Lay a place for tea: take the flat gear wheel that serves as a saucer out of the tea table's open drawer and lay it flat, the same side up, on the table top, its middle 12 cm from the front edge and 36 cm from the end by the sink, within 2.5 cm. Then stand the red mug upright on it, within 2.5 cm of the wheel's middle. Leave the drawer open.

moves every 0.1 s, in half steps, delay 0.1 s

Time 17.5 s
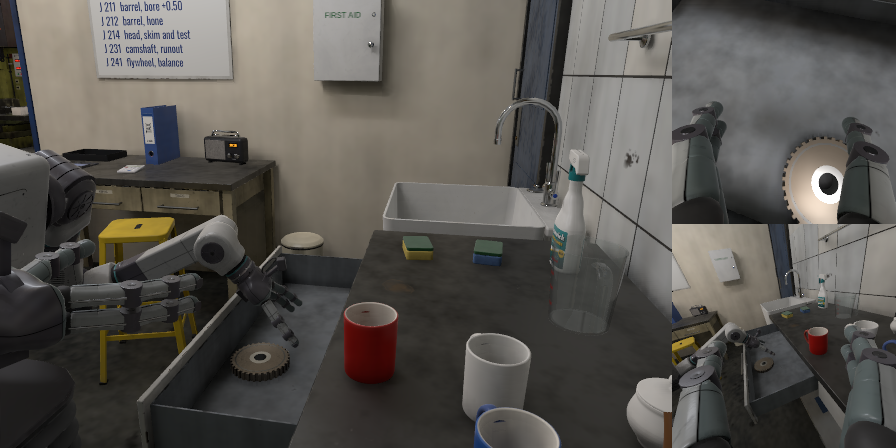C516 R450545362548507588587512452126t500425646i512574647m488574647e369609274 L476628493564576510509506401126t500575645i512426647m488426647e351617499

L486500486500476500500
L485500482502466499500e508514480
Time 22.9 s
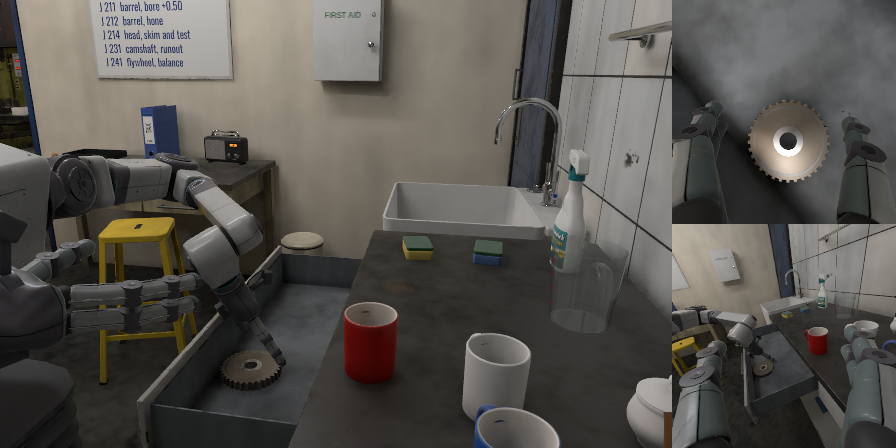C516 R450545362548507588587512452126t500425646i512574647m488574647e369609274 L462628474530591529557507418126t500575646i512426647m488426646e402559539

L491496493489516510500
L490498491489516510500
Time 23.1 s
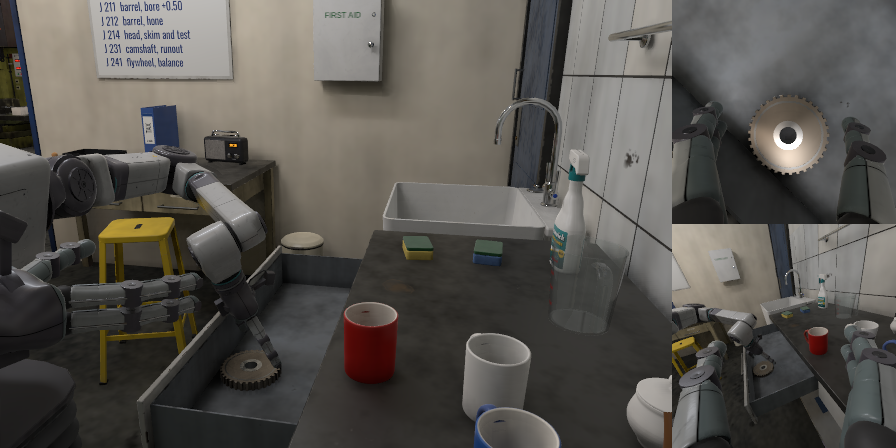C516 R450545362548507588587512452126t500425646i512574647m488574647e369609274 L461628473528593524551507414126t500575646i512426647m488426646e401554540

L488498491490518512500
L488498490490518512500
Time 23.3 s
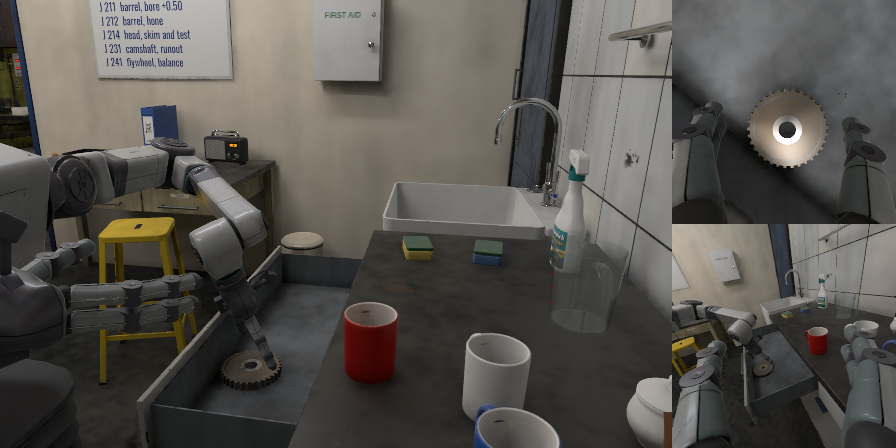C516 R450545362548507588587512452126t500425646i512574647m488574647e369609274 L460629472525595518545505411126t500575646i512426647m488426646e400550540

L485496488489514510500
L485496488491512510500
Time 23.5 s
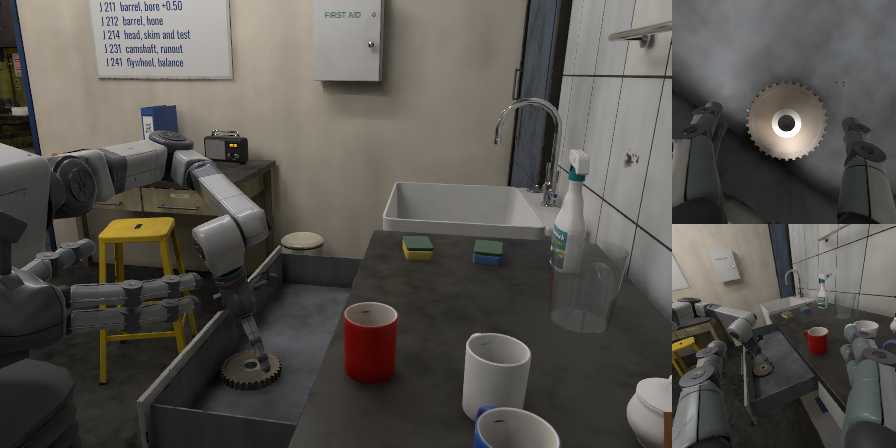C516 R450545362548507588587512452126t500425646i512574647m488574647e369609274 L459629470522597513539504408126t500575646i512426647m488426646e400546540

L489496493496508506500
hold
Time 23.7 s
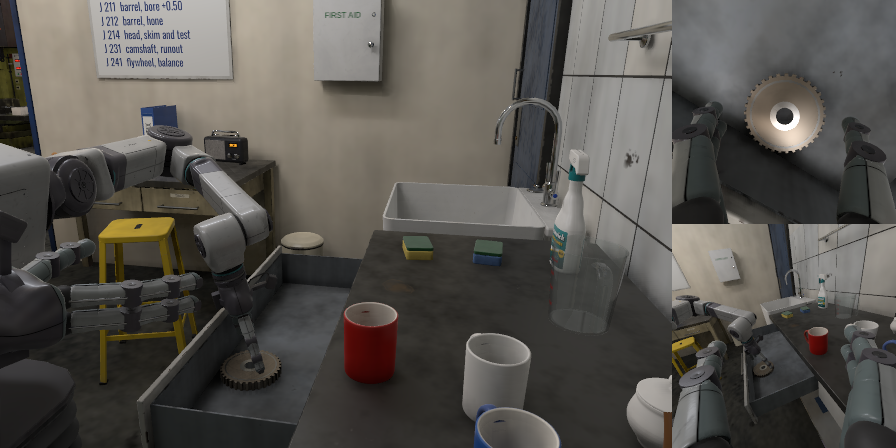C516 R450545362548507588587512452126t500425646i512574647m488574647e369609274 L457628469519598509535502406126t500575646i512426647m488426646e399543540

hold
hold
L498514501t500497500i500501500m500501501
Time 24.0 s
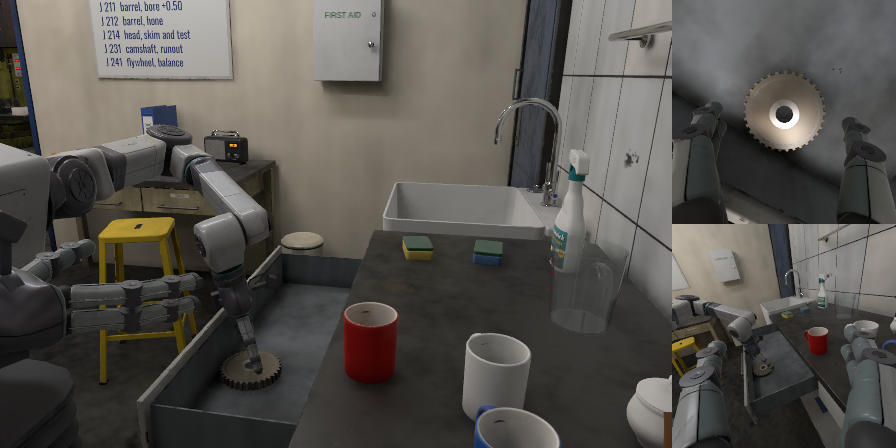C516 R450545362548507588587512452126t500425646i512574647m488574647e369609274 L457629469519598509534502406126t500575646i512426647m488426646e399543540

L497532499499500498500t500492502i500507502m500507502
L497540499t500499499i500502500m500503500
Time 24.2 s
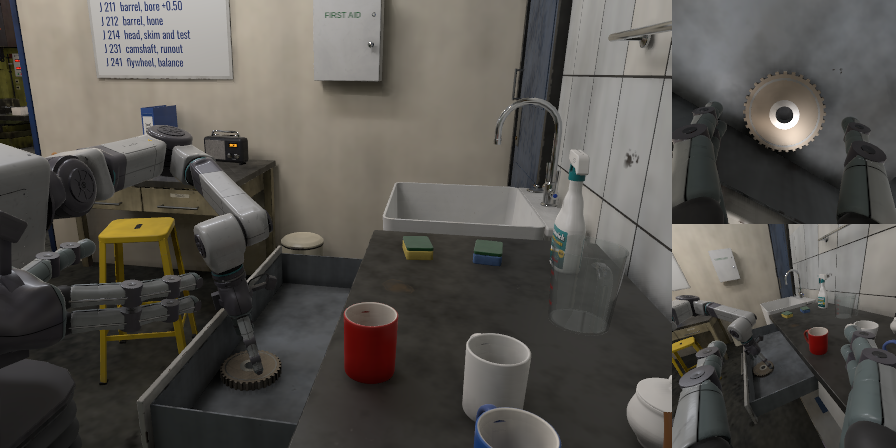C516 R450545362548507588587512452126t500425646i512574647m488574647e369609274 L457630469519598509534502406126t500574646i512426647m488426646e399544540

L498536501t500496501i500504501m500505501
L497530499t500485504i500512503m500512503
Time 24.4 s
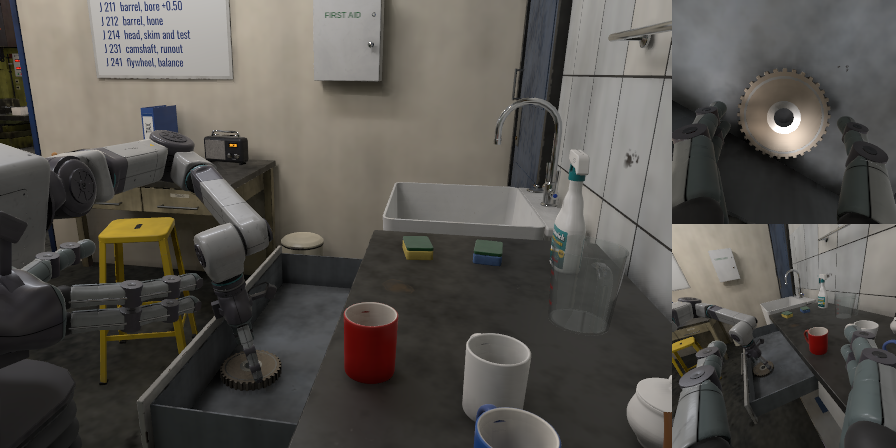C516 R450545362548507588587512452126t500425646i512574647m488574647e369609274 L457635469519598509534502406123t500570647i512430648m488431648e400547540

L497520499t500501500i500499500m500500499
Lt500494501i500504501m500505501
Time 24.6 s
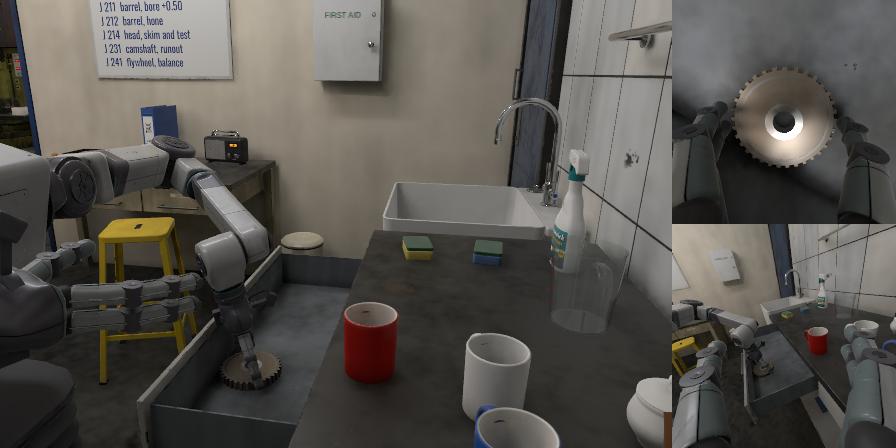C516 R450545362548507588587512452126t500425646i512574647m488574647e369609274 L457638469519598509534502406116t500566648i512433649m488434648e400550540

L498500501t500495500i500504500m500504500
Lt500493501i500505501m500505501
